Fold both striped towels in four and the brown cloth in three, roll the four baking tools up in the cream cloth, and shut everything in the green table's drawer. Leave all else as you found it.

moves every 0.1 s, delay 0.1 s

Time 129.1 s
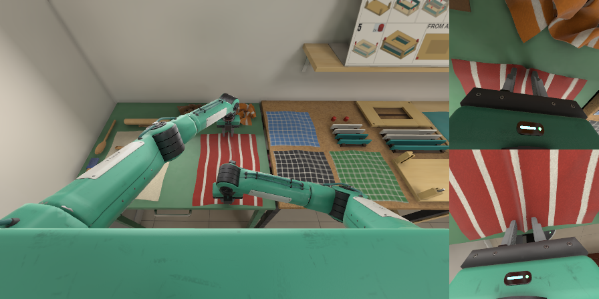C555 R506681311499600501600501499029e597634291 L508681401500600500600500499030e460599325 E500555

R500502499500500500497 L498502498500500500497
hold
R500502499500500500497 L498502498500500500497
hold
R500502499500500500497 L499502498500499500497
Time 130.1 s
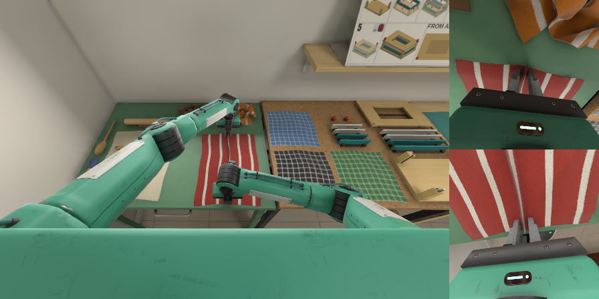C555 R506681311499600501600501499016e597634291 L509681401500600500600500499016e460599325 E500555

R500502499500500499497 L498502498500500500497
hold
R500502499500500500497 L498502498500500500497
hold
R500502499499500500497 L499502498500500500497
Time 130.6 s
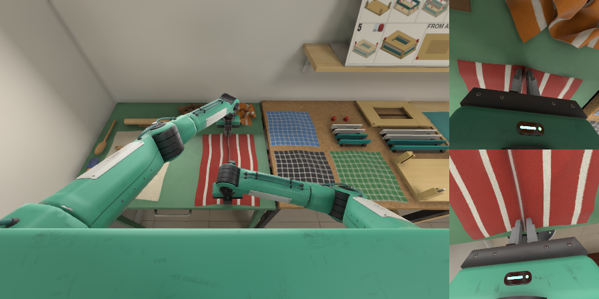C555 R506681311499600501600501499011e597634291 L509681401500600501600500499011e459599325 E500555

hold
R500502500500500500497 L499502498500500500497
hold
R500502499
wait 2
R500502499500500499507
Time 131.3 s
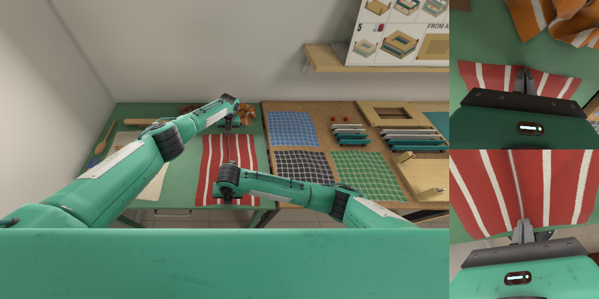C555 R506681311499600500600501499002e597634291 L509681401500600501600500499003e459599325 E500555

hold
R500502500500500500500
hold
hold
hold
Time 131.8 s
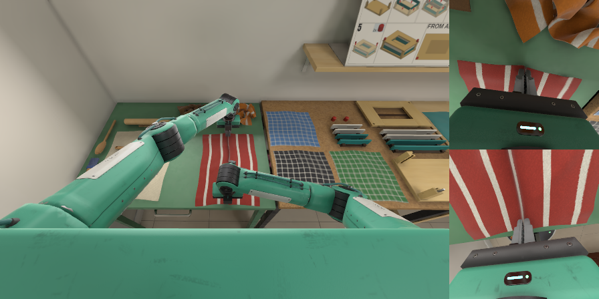C555 R506681311499600500600501499002e597634291 L509681401500600501600500499003e459599325 E500555

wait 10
R500499499500500500505 L498498498
R500495499 L498494498
R500489500 L498489499
R499483499 L500483498
R499479498 L500478498
R499477499 L499476498
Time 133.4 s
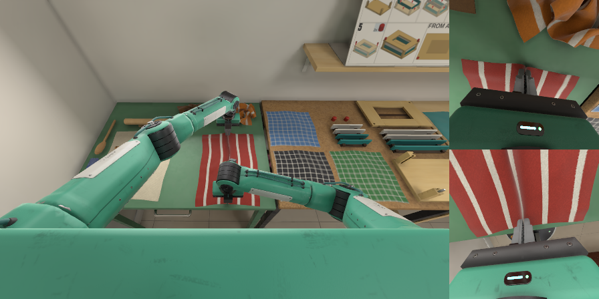C555 R506676310499600500600501499002e597633292 L508676400500600501600500499003e454598326 E500555

R500476500 L499475499
R499476500e497493510 L499475499
R499475499e499487516 L500475499
R499476499e501482521 L500476499
R500476499e502479523 L499476499
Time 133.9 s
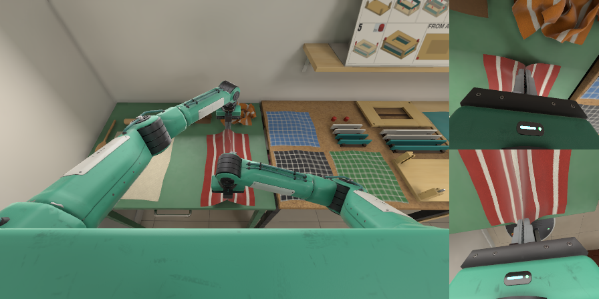C555 R506664311499600500600501499002e596628298 L508663400500600501600500499003e449595328 E500555

R500475499e502477524 L500474499
R500475499e501476523 L499475499
R499475499e501475522 L499475499
R499476499e500474522 L499475499
R499476499e500473521 L500475498
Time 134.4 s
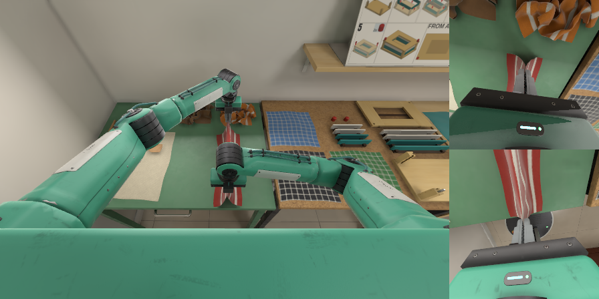C555 R506652310500600500600500499002e597618308 L508652400500600501600500499003e446591330 E500555

R500479499e501474519 L500479498
R500482499e501474517 L500481499
R500486499e501478513 L499486499
R499489499e501484509 L499490499
Re501492505 L499495499
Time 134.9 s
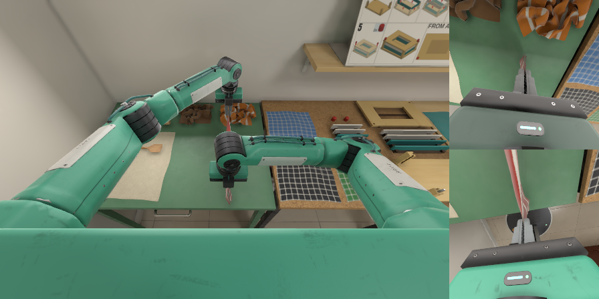C555 R506642310500600500600500499002e597605318 L508641400500600501600500499003e444587331 E500555

L500497499
hold
R500499499
hold
hold
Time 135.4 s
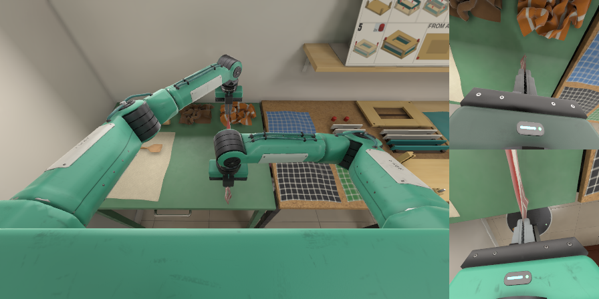C555 R506641310500600500600500499002e597602319 L508640400500600501600500499003e444586332 E500555

hold
hold
hold
hold
hold
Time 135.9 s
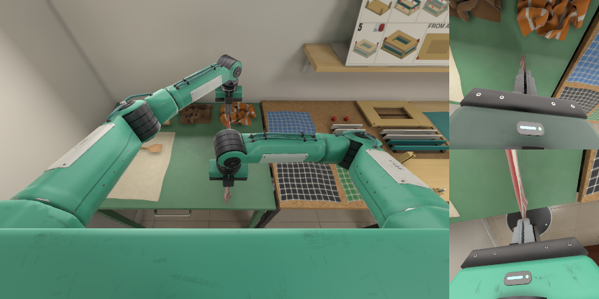C555 R506641310500600500600500499002e597602319 L508640400500600501600500499003e444586332 E500555

hold
hold
hold
R503499497e504495501 L502499496
R506499494e508491502 L505499493
R510499490e512487502 L509499490
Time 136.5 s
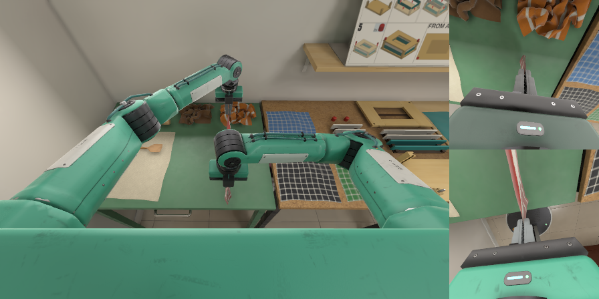C555 R507641310500600500600500499002e598602319 L509640400500600501600500499003e444586332 E500555

R514499488e514490499 L513499488
R518499486e518495494 L516499485
R521500485e520498491 L519500484499500500500
R523501485 L522500485
R524502487500501499500 L522502487
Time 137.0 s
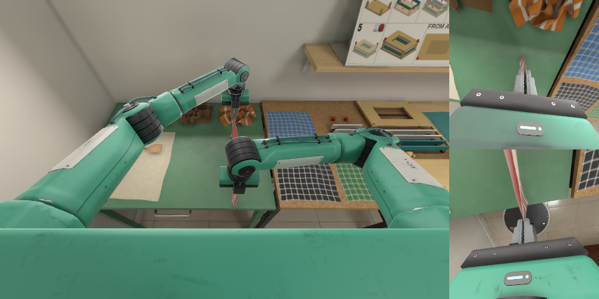C555 R516641303500600500600500499002e608598316 L517640393500600500600500499003e448588331 E500555

R523506491 L521506492
R518511495 L517511495500500499500
R505516498500500497500 L505515498500500497500
R491518499500500494500 L492517499500500494500e487510498
R481517500500500492500 L481517499500500492500
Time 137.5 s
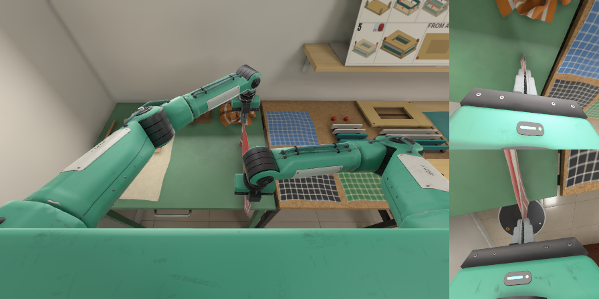C555 R524646301501600500600499498002e614599312 L525645390502600500600498499003e452590330 E500555

R479515500500500492500 L478515499500500492500
R480515499500499492500e466501515 L479515499500500492500
R482516498500500492500e464492519 L482516498500500491500
R482516499500500491500e462488520 L482516498500500490500
R481517499500500491500e460489518 L481517499500500490500
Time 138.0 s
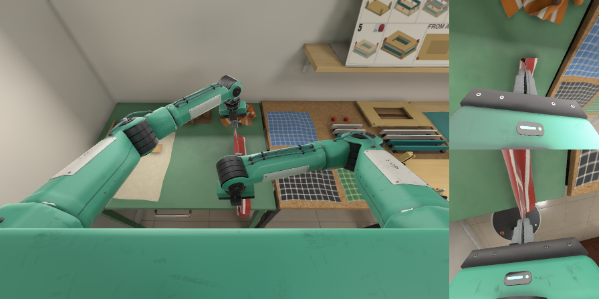C555 R514656301518598500598482499002e592601322 L515655390518598499598482499003e435600326 E500555

R480516500500500491500e460488516 L481516500500500491500
R481515499500500491500e460490513 L482516499500500491500
R482515499500500491500e460495508 L482515499500500490500
R481515499500500491500e460496505 L481516498500500490500
R481515499500500491500e457494504 L481515499500500490500
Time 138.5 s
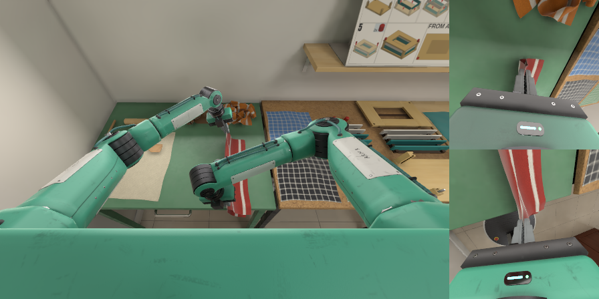C555 R505664301533594500594467499002e575597327 L506663390533594499594467499003e426606321 E500555

R481515499500500490500e458497501 L481515499500500490500
R481515499500500490500e458498498 L480515499500500490500
R482514499500500491500e458495497 L481514499500500490500
R483512500500500492500e463498495 L483512499500499491500
R486510500500500493500 L487510499500500493500
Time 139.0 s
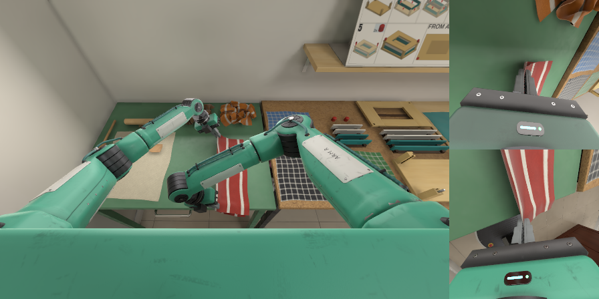C555 R495673301550587499587450499002e552595327 L496672391550587499587450499003e416614314 E500555

R490507499500499495500 L491507499501500495500
R494505499501499497500 L494504499501500496500
R497502499501500498500 L497502499
hold
hold
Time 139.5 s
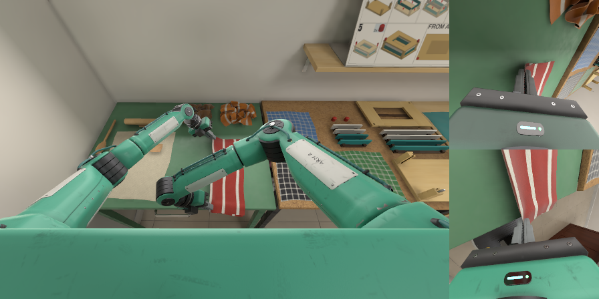C555 R490676301558582500582442499002e542597324 L491676391558582499582442499003e413617310 E500555

hold
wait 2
R502499499 L502498499
hold
hold
L501499498
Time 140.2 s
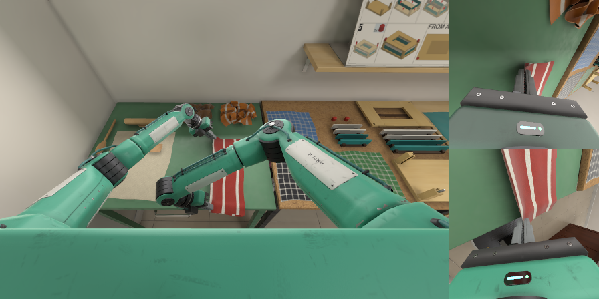C555 R490676301558582500582442499002e542597324 L491676391558582499582442499003e414617310 E500555

hold
hold
hold
R501500499500500500537 L501499499500500500537
hold
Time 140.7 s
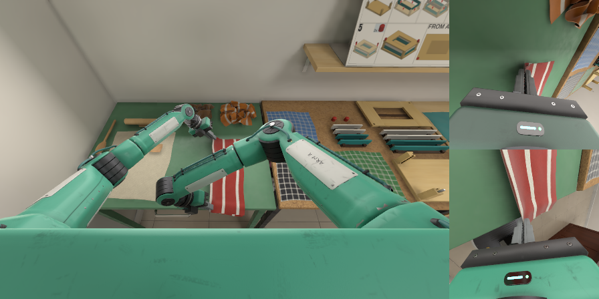C555 R490676301558582500582442499004e542597324 L491676390558582499582442499003e413617310 E500555

hold
hold
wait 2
R499499499 L499499499
R494498499 L495498499
R488497499 L489497499
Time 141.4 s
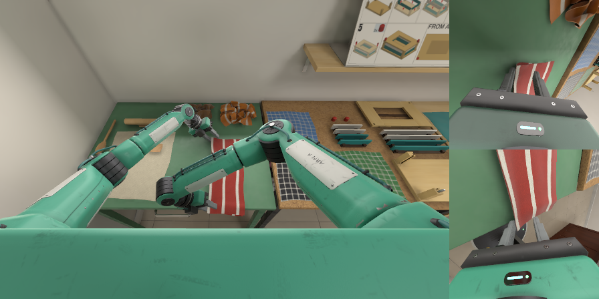C555 R490676301558582500582442499039e542597324 L491676391558582499582442499040e413617310 E500555

R485494499500498502500 L482494499501501501500
R486490499499496504500 L477490497503502502500
R491480500498492508500 L477480493506505504500
R496472500498489511500 L480472489508507506500
R500473499498488511500e516479513 L483470486509509506500
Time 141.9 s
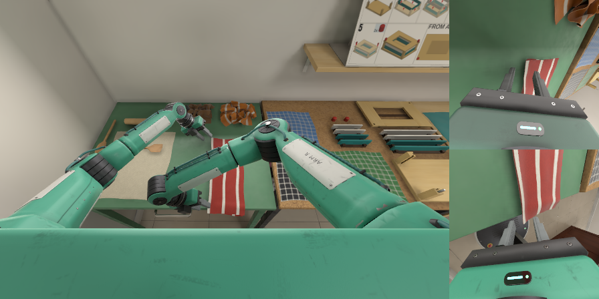C555 R483670301551586503586449507039e542592326 L481670389554584502584446491040e402614307 E500555

R502478499498487510500 L483475483509509506500
R506484499500485508500 L482480481509510506500
R511489500502484507500 L482482479510510505500e472489488
R518491500502484506500 L482483476510510505500
R523492500502485506500 L482484474509510505500
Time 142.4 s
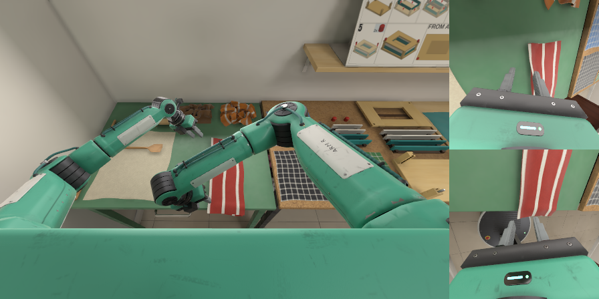C555 R486661301534593514588463531039e550584331 L470658379546588509585459468040e386609300 E500555

R527492499502484506500 L483485471509510505500
R528493499502484506500 L484486470510511505500
R528494499502485506500 L485488470509510504500
R528495500502485506500e534482505 L487490470509510504500
R527496500502484506500 L490491471510510505500
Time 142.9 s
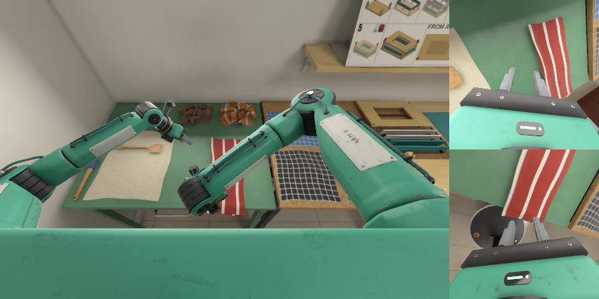C555 R500658302517595525579472554039e568576334 L461651365540590517581474447040e371603289 E500555

R524497499503484506500 L493493471510510505500
R519497498503485506500 L496495473509510505500
R515498498503485504500 L499497474509511505500
R512499499505486501500 L501499476510511506500
R511500498507488500500 L502499477511511507500
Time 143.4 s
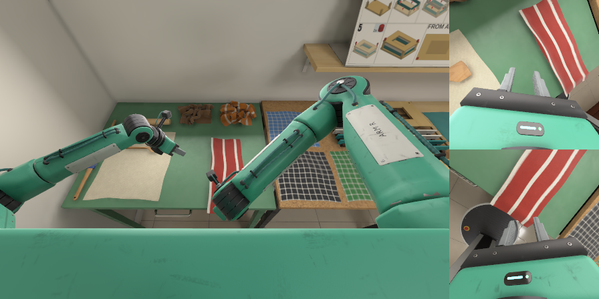C555 R509656302501595532565475572039e579571335 L458649352536590526571491431040e364600281 E500555

R510501498508489499500 L503500477511511507500
R510501498508489499500 L504500478511511507500
R509501497508488498500e493494502 L505500478511511507500
R509501497508488498500e492496501 L505501479511511507500
R508501497508488499500e501504499 L504502479511512507500
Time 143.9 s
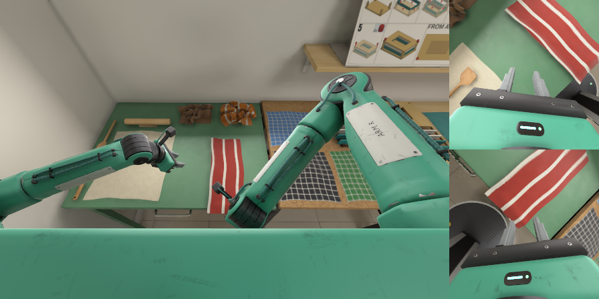C555 R515657301494590544547464581039e578569335 L459649340531587537556515418040e360599276 E500555

R508502496508489499500e511515497 L505502479512512507500
R509502496508489499500e514518495 L506502479511511507500
R508503496508488498500e514519494 L507502479511511507500
R506503497508488498500e514518494 L507502479511511507500
R506503496508489499500e515518493 L507503478511511507500
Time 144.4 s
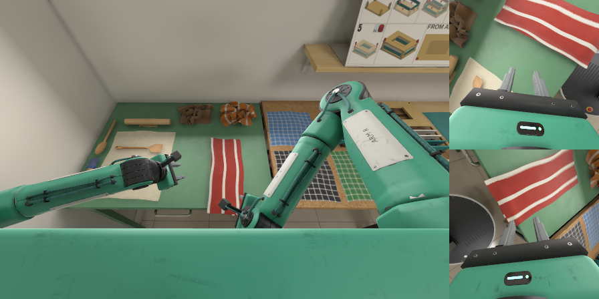C555 R518658300486583554528451583039e582576333 L461651330529582549534538414040e359601271 E500555

R505503495508489499500e514517493 L507503478511511507500
R505503495508488499500e514515492 L508503477511511507500
R504504495508488499500e514515492 L509504476512511507500
R503504495509489499500e513516492 L509504475512511507500
R502505494510491499500e509522489 L511505473513509506500
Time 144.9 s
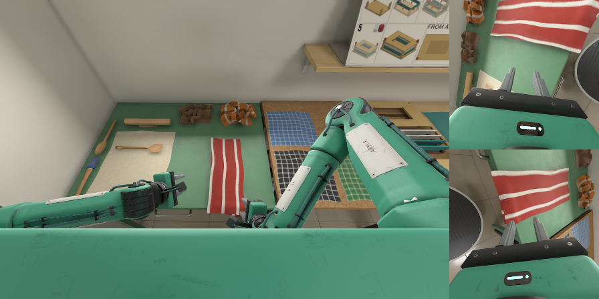C555 R520660298475575561509439579039e589584330 L465653318530575559511559420040e359604265 E500555

R502506493512494499500e507529487 L513508471514506504500
R501508491514497499500e504537484 L516512468514503502500
R501510490515499500500e502541479 L519515467515501500500e516530477
R501512490514500500500e501539478 L522518468514500500500
R501514490514500500500e503538476 L524521470514500500500
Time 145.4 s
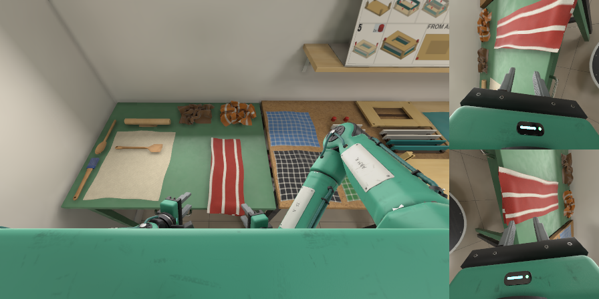C555 R521664294470560574501423563039e592601322 L472658303532560573499577437040e363616255 E500555

R501516491515500500500e504536474 L525524474515500500500
R500517493515500500500e505533473 L525526479515500499500
R499518495513500500500e506527475 L521526487513500499500
R498519497510500500500e506523477 L517525494510500500500
R498516499507500500500e505516483 L512520499507500500500
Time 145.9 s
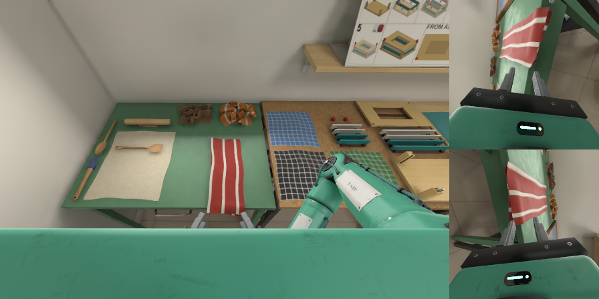C555 R520674291470538588500408540039e594622307 L485673291532538587500592460040e378633244 E500555

R498512500504500500500e504511488 L508515500505500500500
R498506499502500500500e502505494 L504508500
Re501502498
hold
hold
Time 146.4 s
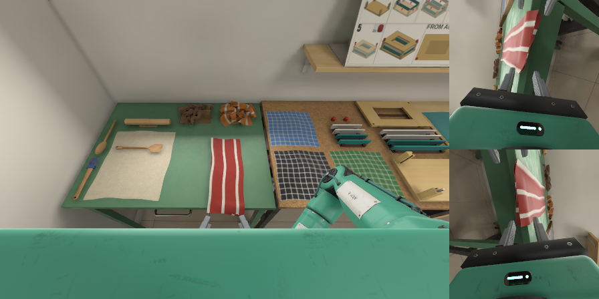C555 R519679291470533590500406534039e595625303 L488679291532533589500594466040e382636244 E500555

hold
hold
hold
L499500499
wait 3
R500501500500500500516 L501500500500500500516
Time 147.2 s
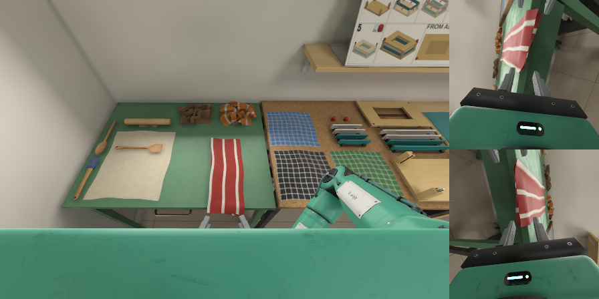C555 R519678291470533590500406535039e595625303 L488679291532533589500594465040e381636244 E500555

R500502500e506502496 L501501500
R500504501e508503493 L501502501
R500505501e507503493 L501503501
R499505501e504502495 L501504501
R498504501e504502496 L501503502
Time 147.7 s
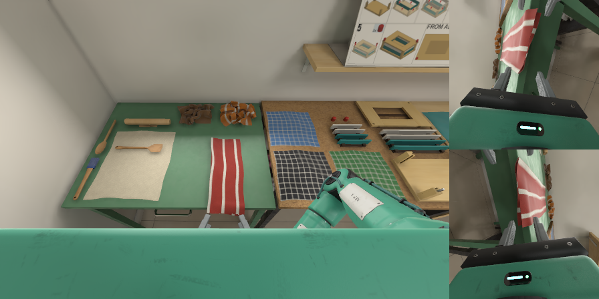C555 R519680291470533590501406535045e598626301 L488680292532533589500594465056e382636244 E500555

R499503503e504501497 L501502503
R499503503e504501497 L501502503
R499503503e503501498 L502502503
R499503503e503501498 L502502503
R499502504e503500498 L501502504
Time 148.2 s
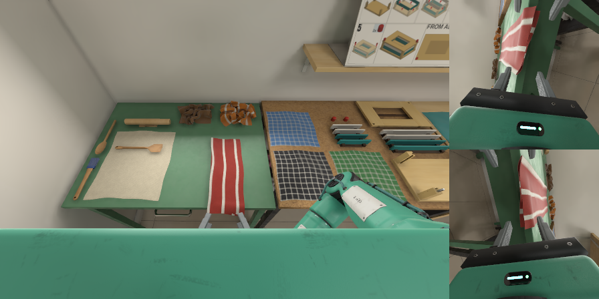C555 R518682293470533590500406535055e599627299 L489681293532533589500594465056e383637245 E500555

R499501504e503499499 L501501504
R499500505e503499499 L502500504
R499499505e504499500 L502499505
R499499505e504499499 L502499505
R499499505e504498499 L501499505
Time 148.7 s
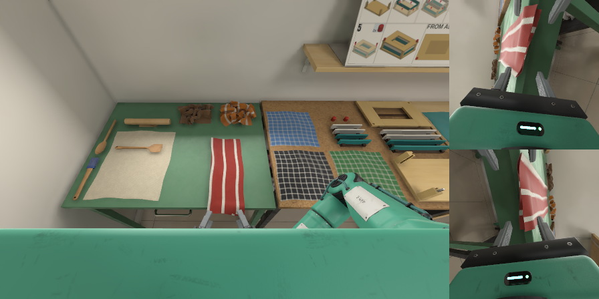C555 R518683296470533590500406535055e601627298 L489682296532533589500594465056e383637246 E500555

R499499505e503498499 L501499505
R499499505e503499500 L501499505
R500500505e504499500 L502499505
R500500505e504499499 L502499505
R499499505e504499498 L501499505
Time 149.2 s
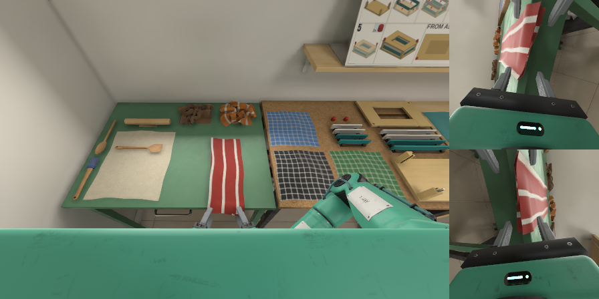C555 R517683299470533590500406535055e603626297 L490682300532533589500594465056e384637248 E500555

R499499505e505499497 L501500505
R500499505e506500497 L501500504
R501500504e506501496 L501499504
R500500503e506501495 L501499504
hold
